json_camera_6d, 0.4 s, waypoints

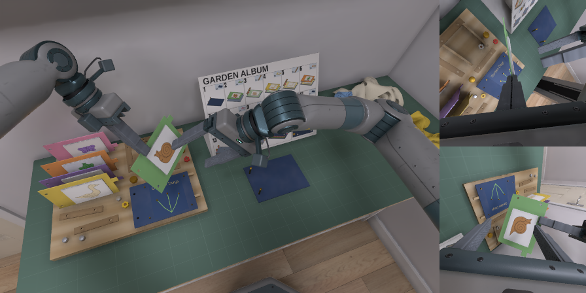R -68 19 611, -74 34 58, -67 -44 -60, 104. L -196 8 598, 44 60 66, 83 1 -56, 1. Base. Camera 1522, 1 -57 -82
{"right": {"position": [-0.068, 0.019, 0.611], "rotation": [-0.054, 0.832, -0.552, -0.667, -0.441, -0.600], "gripper": 0.104}, "left": {"position": [-0.196, 0.008, 0.598], "rotation": [0.345, -0.797, 0.495, 0.827, 0.009, -0.563], "gripper": 0.001}, "base": [0.000, 0.000, 0.000]}

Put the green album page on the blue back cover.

{"right": {"position": [-0.103, 0.023, 0.612], "rotation": [-0.107, 0.812, -0.574, -0.562, -0.525, -0.639], "gripper": 0.104}, "left": {"position": [-0.181, 0.033, 0.578], "rotation": [0.114, -0.817, 0.565, 0.821, -0.243, -0.517], "gripper": 0.000}, "base": [0.001, 0.001, 0.000]}
